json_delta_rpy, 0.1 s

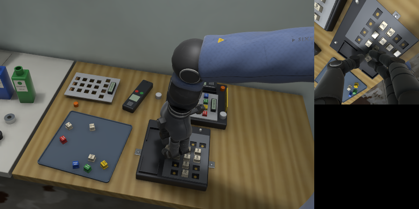R 616 -119 81, 12 9 -99, -76 -64 -15, 8, tips 0 -16 177, 15 15 178, -15 13 178. Base. Camera 63 -184 806, 69 13 -71, 25 -97 6

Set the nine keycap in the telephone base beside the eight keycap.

{"arm": {"position": {"x": -5.6, "y": -22.2, "z": -0.6}, "rotation": {"roll": 0.8, "pitch": -0.4, "yaw": 3.7}, "grip": 0.00}}
